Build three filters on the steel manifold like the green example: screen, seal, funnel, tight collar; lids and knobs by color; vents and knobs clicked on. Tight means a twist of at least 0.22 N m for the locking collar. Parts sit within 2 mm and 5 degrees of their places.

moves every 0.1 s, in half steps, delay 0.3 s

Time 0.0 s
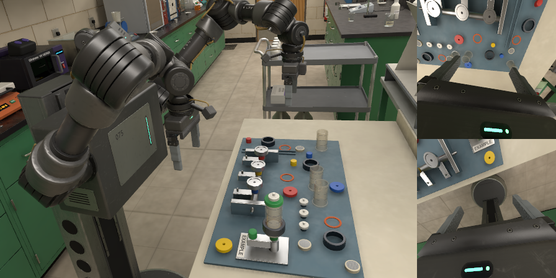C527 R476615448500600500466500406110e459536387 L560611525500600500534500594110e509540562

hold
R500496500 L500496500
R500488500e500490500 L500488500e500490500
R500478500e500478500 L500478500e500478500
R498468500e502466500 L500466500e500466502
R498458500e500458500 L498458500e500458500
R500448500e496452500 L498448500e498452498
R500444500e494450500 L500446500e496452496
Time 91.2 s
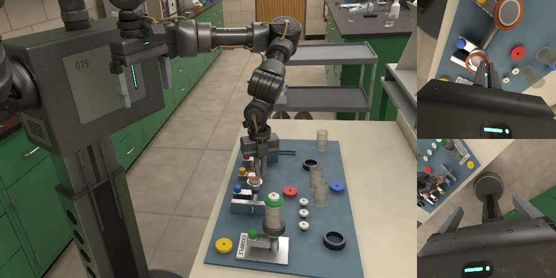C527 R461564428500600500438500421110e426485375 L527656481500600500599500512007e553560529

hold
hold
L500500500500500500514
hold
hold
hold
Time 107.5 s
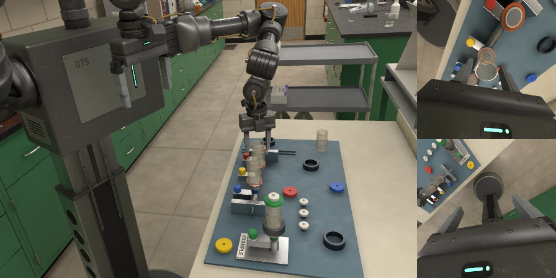C527 R461564428500600500438500421110e426484375 L528645506500600500599500512058e548551556

L587510568500500502500e458510583
L593524572e463514565
L593530572e469516549
L593532570e477518534
L591532568e483518526
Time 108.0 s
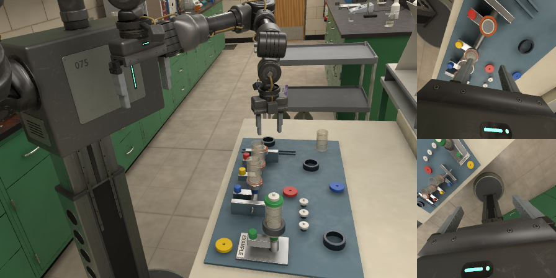C527 R461564428500600500438500421110e426485375 L542637516499600500599501512058e541547571

L591528568
L591530570
L593530570
L593532572
L591530568
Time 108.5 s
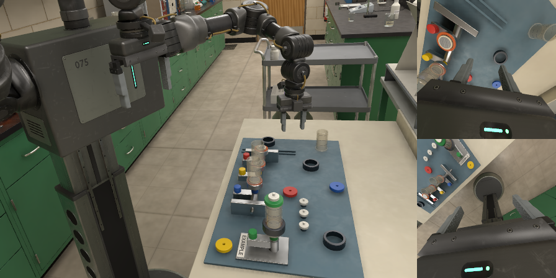C527 R461564428500600500438500421110e426485375 L566644534499600500599501512058e535551580

L591530566
L585528562
L573528553
L557528541
L535526525
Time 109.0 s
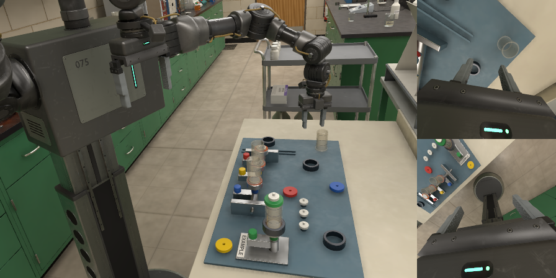C527 R461564428500600500438500421110e426484375 L589652552499600499599501512058e539553574

L516520512
L506512502
hold
L500500500
hold
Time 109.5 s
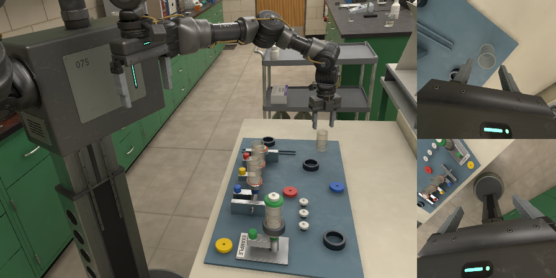C527 R462564428500600500438500421110e426484375 L600659560499600500599501512058e545559563

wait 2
L500518500
L498538500
L498552500
L500556500
L500546498
